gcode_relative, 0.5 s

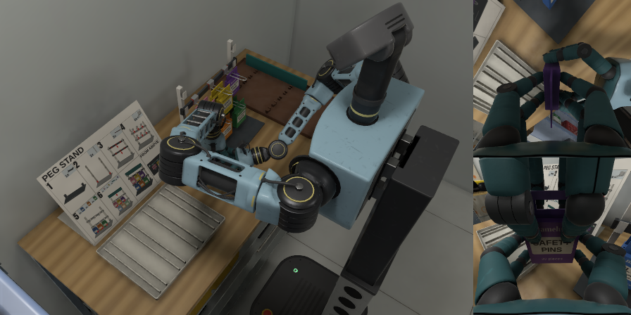R 460 22 931, 70 68 -23, 70 -72 0, 68, tips 19 -42 131, 19 42 131, -19 42 131, -19 -43 131. L 462 26 968, 0 1 -100, -72 -69 0, 17, tips 19 16 131, 19 -17 131, -19 -17 132, -19 17 131. Base. Camera -84 669 2015, 36 -52 -77, -82 -58 0

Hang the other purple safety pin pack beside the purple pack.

T1 G91 G1 X0.0 Y0.0 Z0.0 A0.0 B0.0 C0.0 S49.7
T1 M100 (thumb) -0.3 3.8 0.0
T1 M100 (index) 0.0 -8.1 0.0
T1 M100 (middle) 0.0 -8.8 0.0
T1 M100 (ring) 0.0 8.3 0.0
T2 G91 G1 X0.0 Y0.0 Z0.0 A0.0 B0.0 C0.0 S21.9
T2 M100 (thumb) 0.0 9.1 2.4
T2 M100 (index) 0.0 -13.1 3.1
T2 M100 (middle) 0.0 -14.4 4.1
T2 M100 (ring) 0.0 15.0 4.1
